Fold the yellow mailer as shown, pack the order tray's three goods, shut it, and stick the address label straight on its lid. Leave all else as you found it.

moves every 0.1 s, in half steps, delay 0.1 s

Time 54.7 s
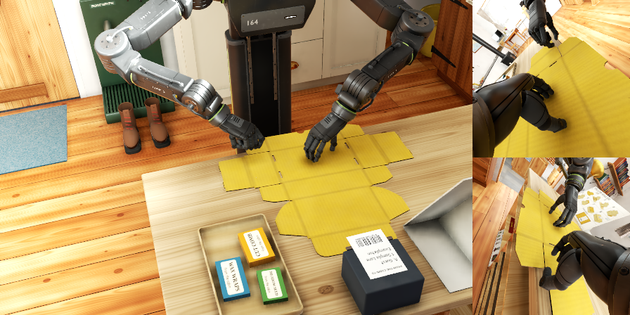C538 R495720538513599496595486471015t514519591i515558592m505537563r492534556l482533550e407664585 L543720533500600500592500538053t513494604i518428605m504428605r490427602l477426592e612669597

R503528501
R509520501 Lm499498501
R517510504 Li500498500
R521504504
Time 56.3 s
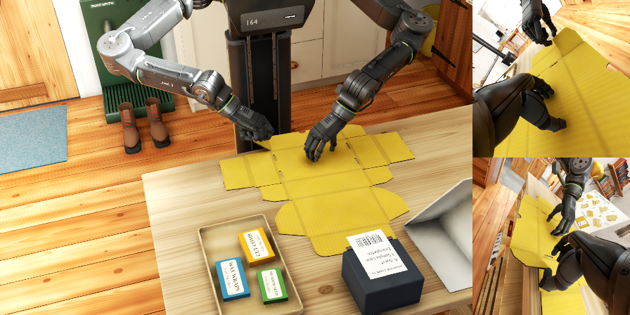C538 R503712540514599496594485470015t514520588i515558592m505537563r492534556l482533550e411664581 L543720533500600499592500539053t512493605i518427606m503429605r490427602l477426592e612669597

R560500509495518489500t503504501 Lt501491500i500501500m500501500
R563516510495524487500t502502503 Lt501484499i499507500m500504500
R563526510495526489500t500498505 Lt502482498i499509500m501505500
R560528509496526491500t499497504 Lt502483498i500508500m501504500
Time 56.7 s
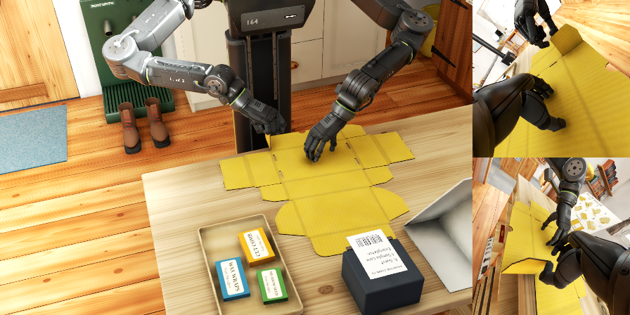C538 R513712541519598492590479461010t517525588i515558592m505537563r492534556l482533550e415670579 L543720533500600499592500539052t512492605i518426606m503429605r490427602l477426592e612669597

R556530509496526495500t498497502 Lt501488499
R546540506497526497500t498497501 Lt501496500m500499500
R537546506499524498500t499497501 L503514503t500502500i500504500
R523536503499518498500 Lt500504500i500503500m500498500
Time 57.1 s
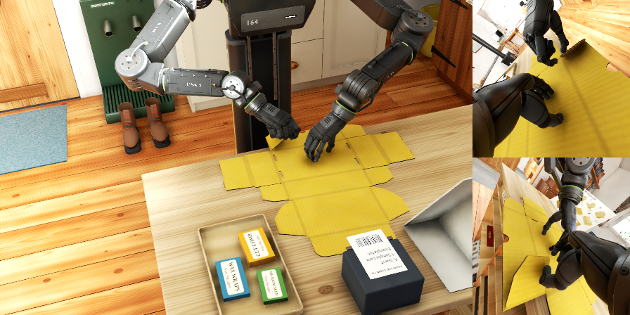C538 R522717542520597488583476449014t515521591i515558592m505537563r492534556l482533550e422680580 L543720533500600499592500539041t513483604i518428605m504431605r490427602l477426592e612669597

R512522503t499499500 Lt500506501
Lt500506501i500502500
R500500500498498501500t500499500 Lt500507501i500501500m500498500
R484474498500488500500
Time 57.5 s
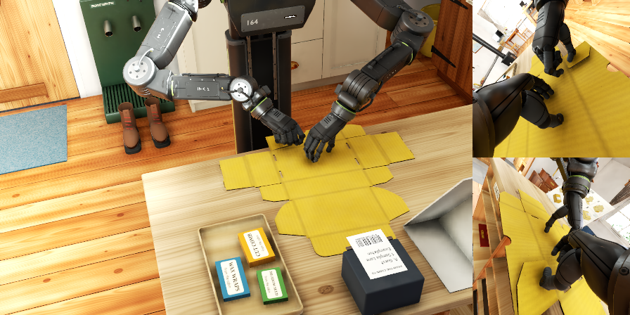C538 R524721542520597486579476444015t513520591i515558592m505537563r492534556l482533550e424682581 L543720533500600499592500538042t513484604i518429605m504430605r490427602l477426592e612669597

R465444495501476502500
R442430492502468504500 Lt500508500
R428432489503462507500
R428436483505462513500t500501500 Lt500508501
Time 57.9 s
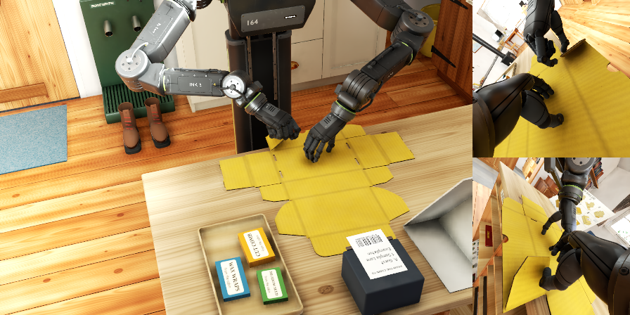C538 R517713541520597489587477455016t514519591i515558592m505537563r492534556l482533550e416670579 L543720533500600500592500538043t513485604i518429605m504429605r490427602l477426592e612669597

R432438473507462517500
R429456450505466513500
R420478430505468507500
R409494415503472501500
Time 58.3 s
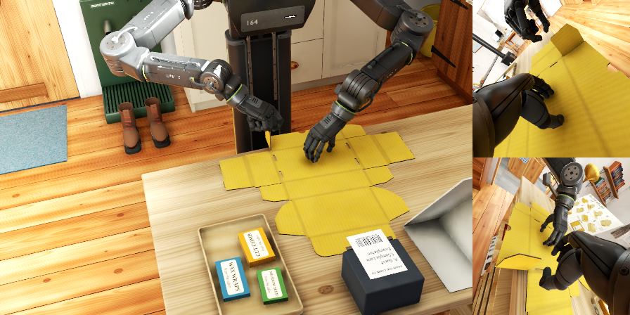C538 R505705536514599496595486474015t514520591i515558592m505537563r492534556l482533550e412661579 L543720533500600500592500538044t513485604i518428605m504429605r490427602l477426592e612669597

R407504409500474500500
R409518415500476500500
R414536426500480500500e518510486
R427566446500486500500
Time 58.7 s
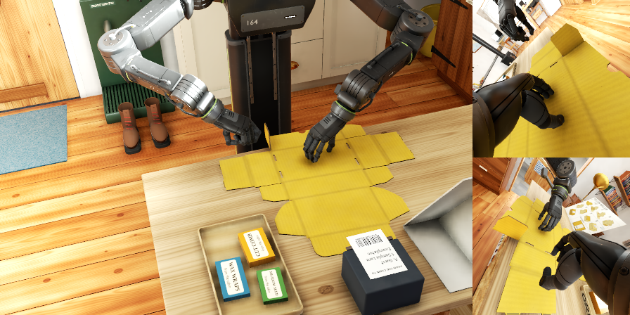C538 R489706521514599499598486488015t514520591i515558592m505537563r492534556l482533550e413661578 L543720533500600500592500538045t513486604i518429605m504429605r490427602l477426592e612669597

R441588469
R464574487
hold
hold
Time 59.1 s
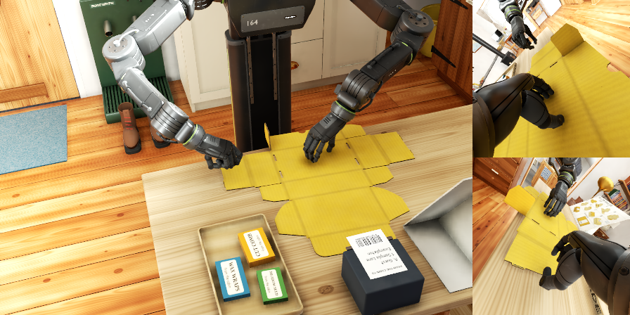C538 R480717516515599500599485493015t514520591i515558592m505537563r492534556l482533550e415665578 L543720533500600500592500538045t513486604i518429605m504429605r490427602l477426592e612669597

hold
hold
hold
R502518506498502501500 L506514504
R506534508 L508514503500502500500
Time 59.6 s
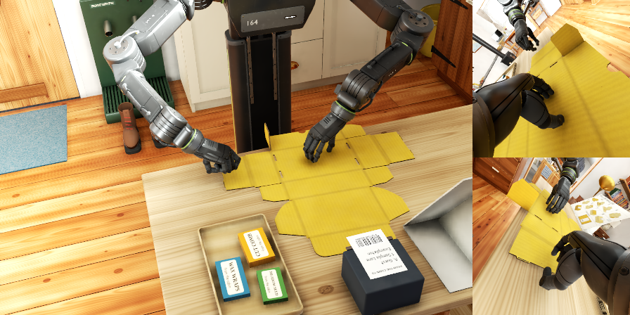C538 R479719515514599499599486493015t514520591i515558592m505537563r492534556l482533550e415666578 L543720533500600500592500538045t513486604i518429605m504429605r490427602l477426592e612669597

R512532508500502500500
R518518507500502500500
R522506506
R525502507
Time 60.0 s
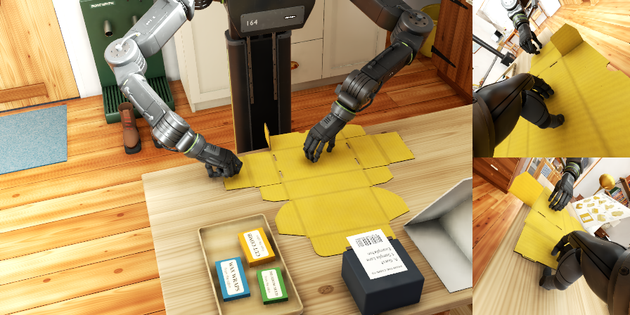C538 R481724517514599499599486492015t514520591i515558592m505537563r492534556l482533550e415668578 L543720533500600499593500538044t513485604i518428605m504429605r490427602l477426592e612669597

R519498503
R512492503
R510488502
R507484501t502503499
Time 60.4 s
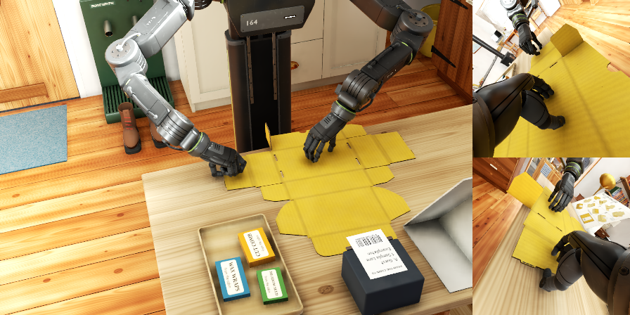C538 R483723517514599499599486492017t513518592i515558592m505537563r492534556l482533550e416668578 L543720533500600500593500538047t513488604i518429605m504429605r490427602l477426592e612669597

R510482502t502503498
R510480502t502504497
R514476503
R517470504t502505497
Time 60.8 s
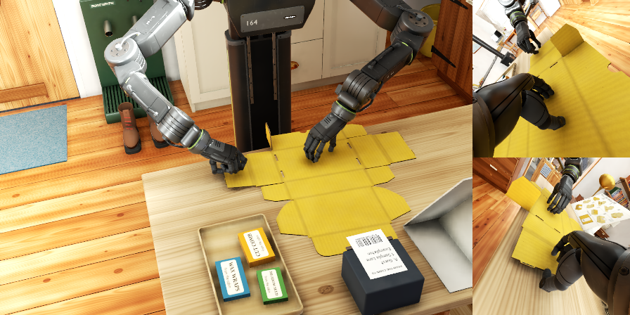C538 R483720517514599499599486492017t513518591i515558592m505537563r492534556l482533550e415666578 L543720533500600500593500538048t513490604i518430605m504429605r490427602l477426592e612669597

R519464505
R521458504t502505498
R524454505t502505498e501480491
R527448506e502476488
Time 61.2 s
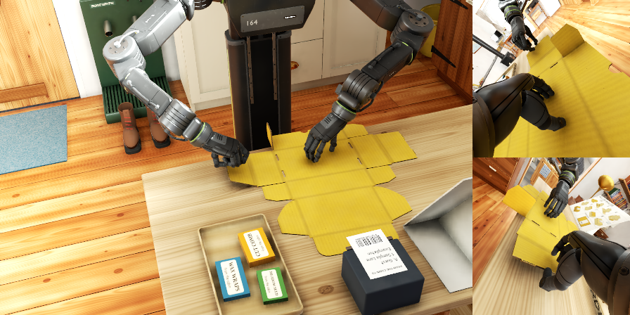C538 R485714517514599499599486491016t514519590i515558592m505537563r492534556l482533550e415664577 L543720533500600500593500538049t513491604i517432605m504429605r490427602l477426592e612669597

R531446506
R535444507t502504499
R540444507t500500501
R543448508t499497502
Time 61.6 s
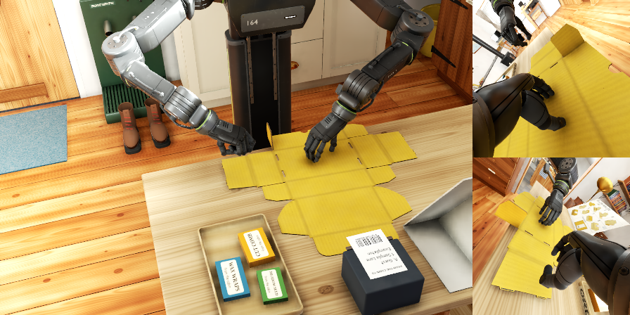C538 R490707518514599499599486492012t515523589i515558592m505537563r492534556l482533550e415661576 L543720533500600500593500538048t513491604i518431605m504429605r490427602l477426592e612669597

R550452509
R552460510
R540474507
hold
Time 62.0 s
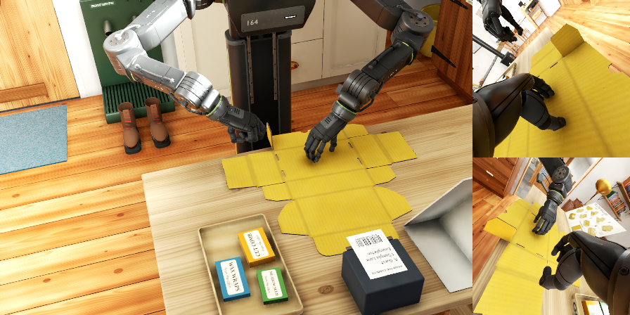C538 R498698520514599499599486491014t514520590i515558592m505537563r492534556l482533550e418659572 L543720533500600500593500538048t513491604i518431605m504429605r490427602l477426592e612669597

hold
hold
hold
R467520494
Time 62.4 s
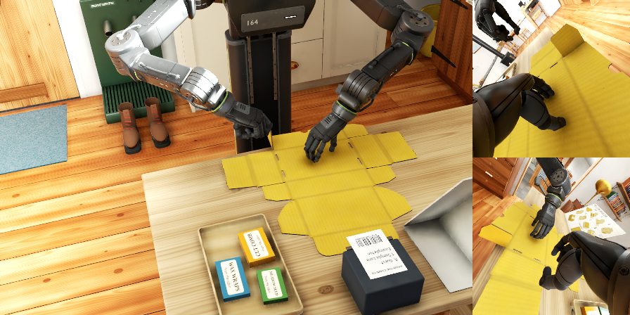C538 R500697520514599499599486491014t514520590i515558592m505537563r492534556l482533550e419659572 L543720533500600500593500538048t513491604i518431605m504429605r490427602l477426592e612669597

R434542489
R414564487
R414576487e475518528
R431592490e487524521
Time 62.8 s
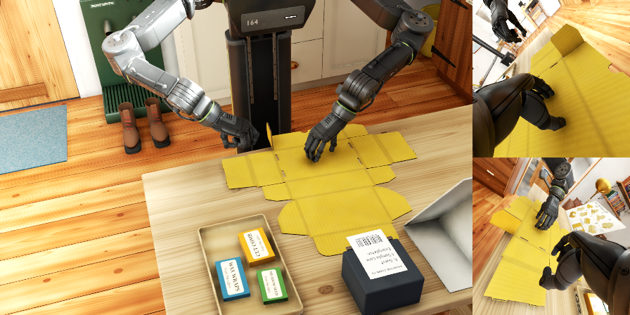C538 R488706518515599499599485492015t514520590i515558592m505537563r492534556l482533550e414661576 L543720533500600499593500538048t513491604i518431605m504429605r490427602l477426592e612669597

R449598492e497528514
R472574497
R488540498
hold
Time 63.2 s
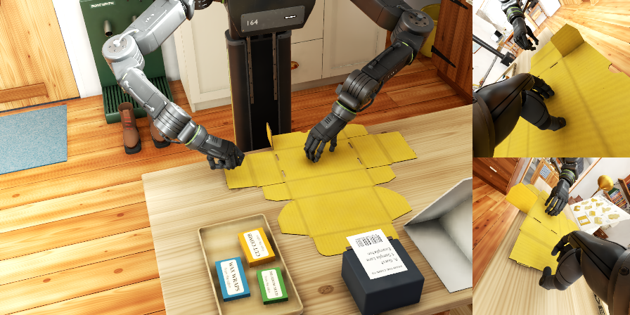C538 R481719517515599499599485492015t514520590i515558592m505537563r492534556l482533550e414665578 L543720533500600500593500538048t513491604i518431605m504429605r490427602l477426592e612669597

hold
R500500500
hold
R500508500 L507514506
R502526499 L513514505
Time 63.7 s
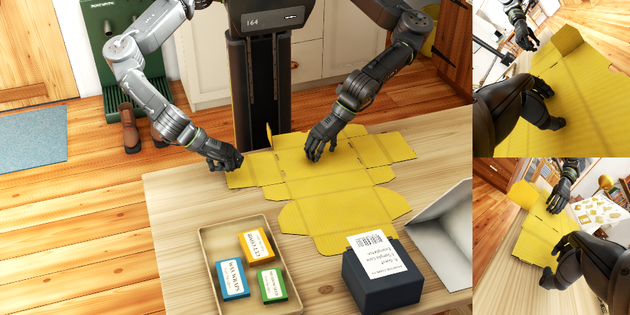C538 R481719517514599499599486491015t514520590i515558592m505537563r492534556l482533550e414665578 L543720533500600499593500538048t513491604i517431605m504429605r490427602l477426592e612669597

R507534501 L516514506
R514526503
R521510504
R524502505
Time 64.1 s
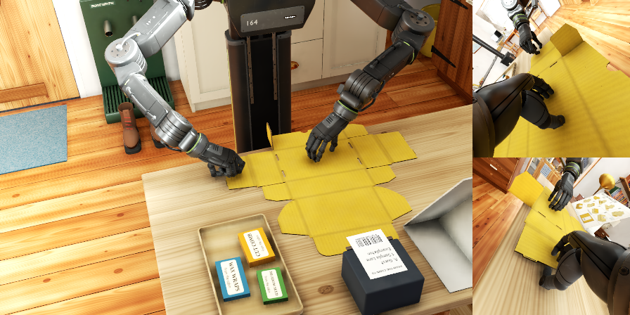C538 R482724517514599499599486491014t514520590i515558592m505537563r492534556l482533550e416667578 L544720533500600499593500538046t513487604i518427605m504429605r490427602l477426592e613669598

R522500506i499501500
R515494504
R510490504
R508484503
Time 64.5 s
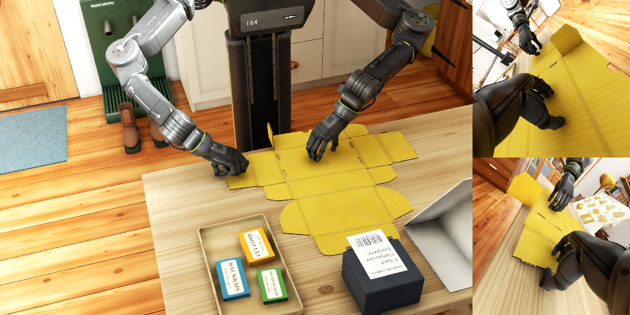C538 R484723517514599499599486491017t513518591i514559592m505537563r492534556l482533550e416667578 L545720533500600500593500538048t513489604i518429605m504429605r490427602l477426592e613669598

R507482501
R508482503t501502499
R510478502
R512472503
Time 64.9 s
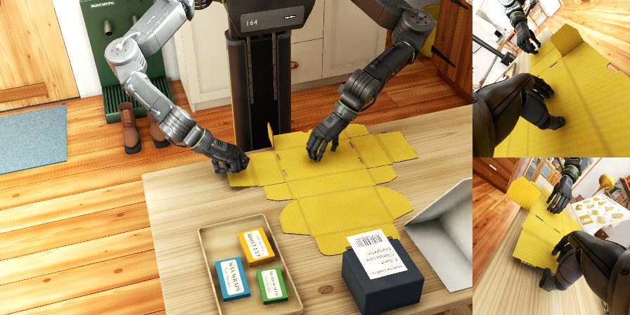C538 R485720517514599499599486491017t513518591i514559592m505537563r492534556l482533550e415666577 L545720533500600500593500538048t513489604i518429605m504429605r490427602l477426592e613669598

R517466504t502503499
R519460503t502504498
R521454504
R524450505
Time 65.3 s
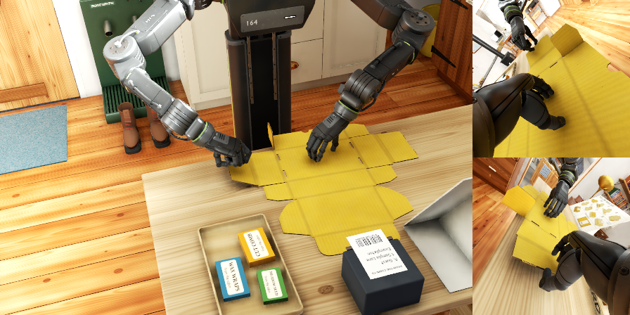C538 R487714518514599499599486491017t514518590i514559592m505537563r492534556l482533550e415664577 L545720533500600500593500538048t513489604i518429605m504429605r490427602l477426592e613669598

R528448505t501504499
R534444507
R539444510t501504499e508474483
R545444509e512476482
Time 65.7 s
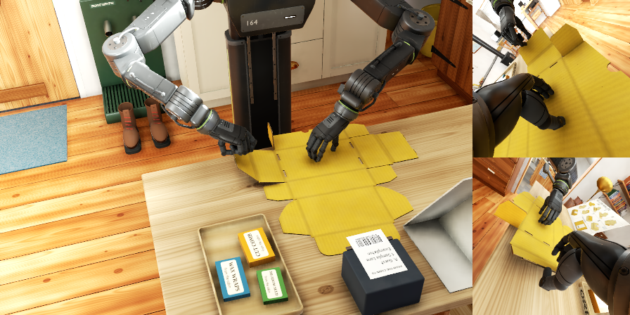C538 R491705519514599499599486491016t514519590i514559592m505537563r492534556l482533550e415661575 L545720533500600500593500538048t513489604i518429605m504429605r490427602l477426592e613669598

R552450510
R557456512
R550468509t501503500
R533480506
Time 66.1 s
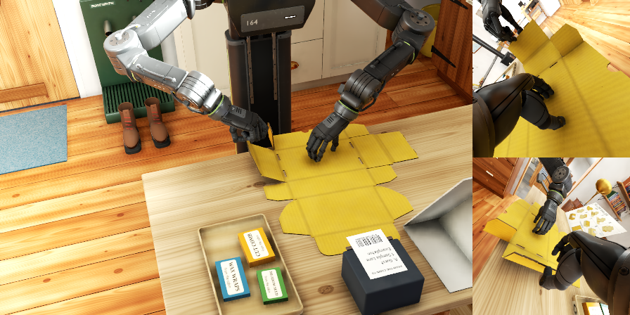C538 R500698520514599499599486492014t514521589i514559592m505537563r492534556l482533550e418658572 L545720533500600500593500538048t513489604i518429605m504429605r490427602l477426592e613669598

R517492504t501502501
hold
Rt501501501
hold
R496504500t501500501
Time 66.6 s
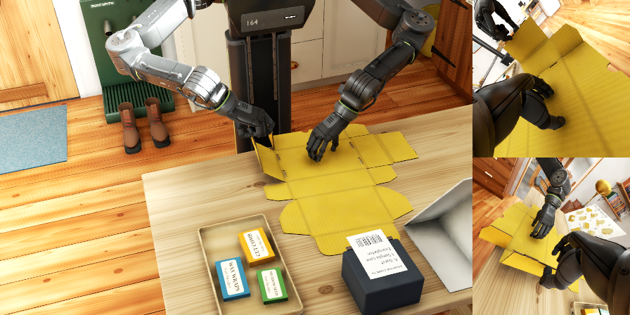C538 R501696520514599499599486492014t514521590i514559592m505537563r492534556l482533550e419658572 L545720533500600500593500538048t513489604i518429605m504429605r490427602l477426592e613669598

R463522494
R429538482
R425544456499508498500t500499500
R446536430499516498500
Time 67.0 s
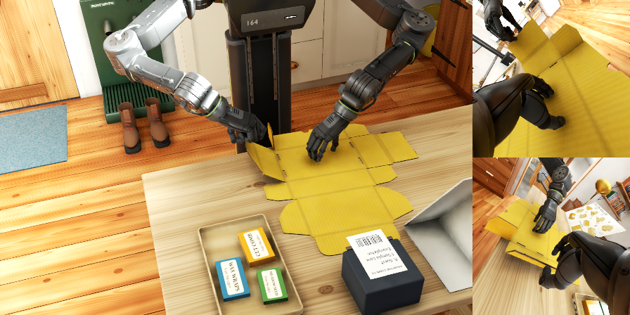C538 R492701517515599499598485491014t515521591i514559592m505537563r492534556l482533550e416660574 L545720533500600500593500538048t513489604i518429605m504429605r490427602l477426592e613669598

R485520404498524496500
R520510394499528498500e567504454
R562518411500526500500t499500500e583504449 Le500500500
R591538437500522504500e589508453
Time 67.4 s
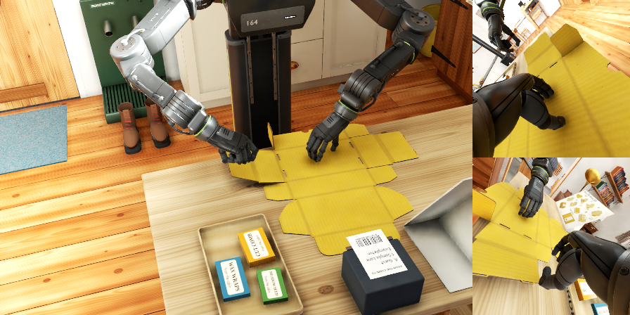C538 R493705501516599497596484477015t515520591i514559592m505537563r492534556l482533550e425662568 L545720533500600500593500538048t513489604i518429605m504429605r490427602l477426592e613668598

R589570464498516505500
R568588482498510505500
R538574492
hold
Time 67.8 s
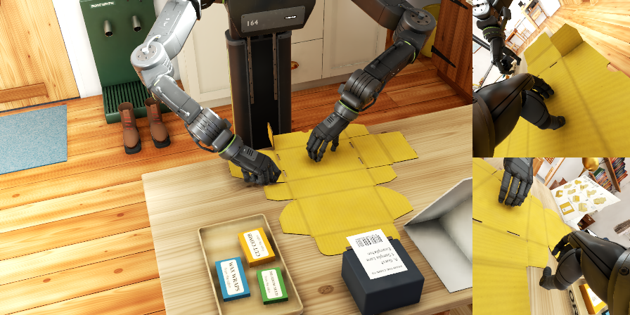C538 R505717496514599497594486470015t514520591i514559592m505537563r492534556l482533550e437666564 L545720533500600500593500538048t513489604i518428605m504428605r490427602l477426592e613668597

R509514501498502501500
hold
hold
hold
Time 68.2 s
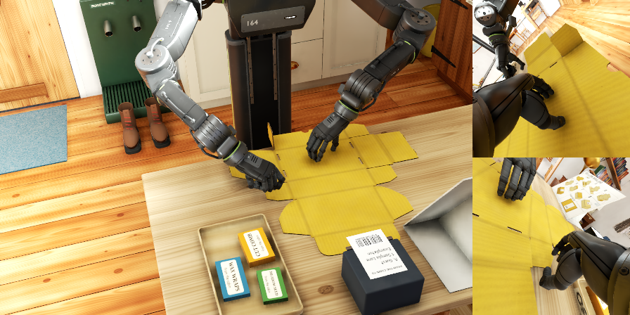C538 R506719496513599496594486470015t514520591i514559592m505537563r492534556l482533550e438667564 L545720533500600500593500538048t513489604i518428605m504428605r490427602l477426592e613668597

R503518501 L508514503
R505534502 L510514504
R512534502 L510514504
R519520503
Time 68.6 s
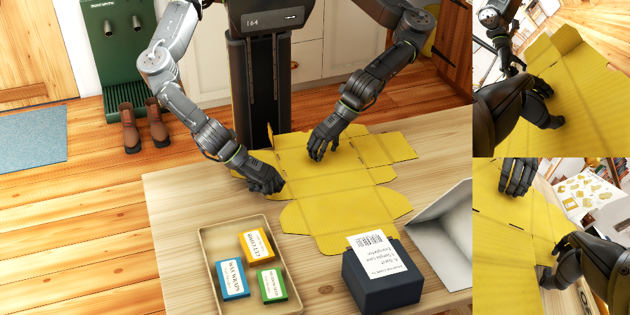C538 R506723496513599496594486470015t514520591i514559592m505537563r492534556l482533550e440669565 L545720534500600500593500538047t513487604i518427605m504428605r490427602l477426592e614668598

R521506504
R522502506 L508514503
R519492505t501500500
R515484504
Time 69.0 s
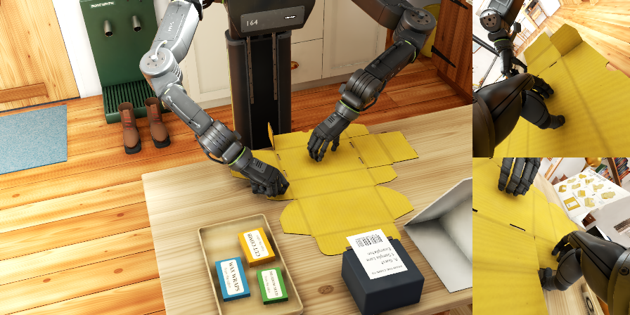C538 R509723497513599496594486469016t512519591i514559592m505537563r492534556l482533550e441669564 L546720534501600500593500538047t513488604i518428605m504429605r490427602l477426592e614668598

R512476503
R510470504t503501499
R515466504t503502499
R518464506t504502499
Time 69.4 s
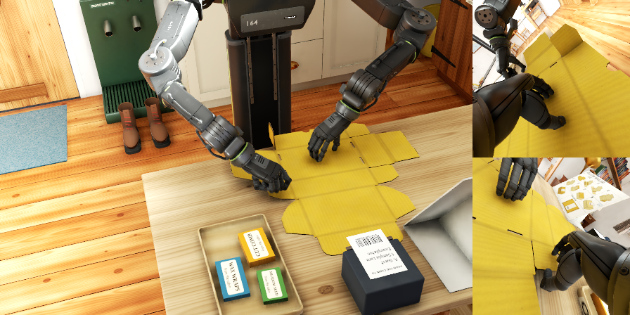C538 R510719497513599496594486470017t512518591i514559592m505537563r492534556l482533550e440668564 L546720534500600500593500538048t514489604i518429605m504429605r490427602l477426592e614668598

R522464506e501478493
R527464506t505503498
R536466508498502496500
R548468510499504494500t505504499
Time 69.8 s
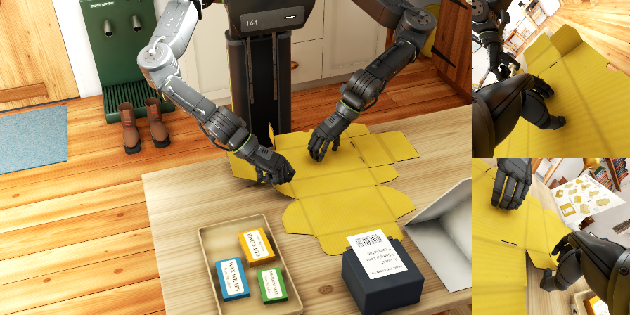C538 R513713497514599495594486469016t513519590i514559592m505537563r492534556l482533550e440664563 L546720534500600500593500538048t514489604i518429605m504429605r490427602l477426592e614668598

R557482511498512490500
R561498511495518489500
R564516512495524487500
R565528509495526489500t502499504
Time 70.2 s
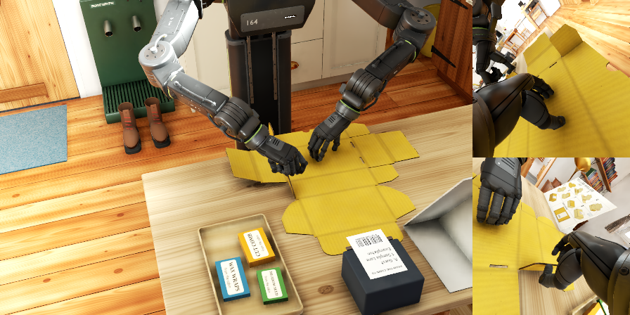C538 R522710499518598492590480462011t517524587i514559592m505537563r492534556l482533550e442664562 L546720534500600499593500538047t513488604i517428605m504429605r490427602l477426592e614668598

R562536508496526491500t500497504
R556532509498526494500t499498502e528504495
R548540510499524498500t498498501
R537544506497522499500
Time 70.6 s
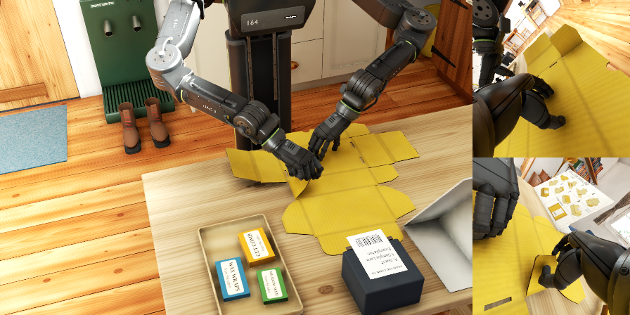C538 R532716500521597488582476449015t516520591i514559592m505537563r492534556l482533550e446666561 L546720534500600500593500538048t514488604i518428605m504429605r490427602l477426592e614668598

R526536504498516501500
R513522501t499499500
hold
R498500501500500500500t499499500
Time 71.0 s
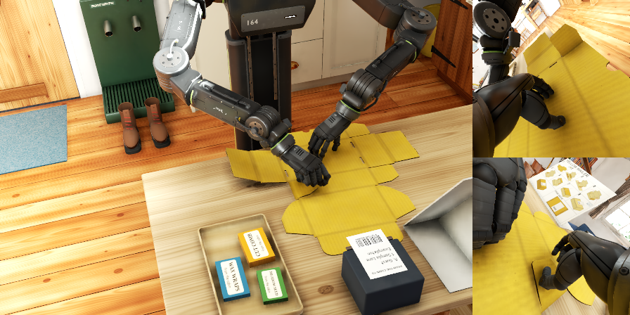C538 R535721500519597486579476443015t514520591i514559592m505537563r492534556l482533550e449668562 L546720534500600500593500538047t514488604i518428605m504429605r490427602l477426592e614668598

R485474500500490500500
R466448497500478500500
R445434493501470502500
R433436492502464506500
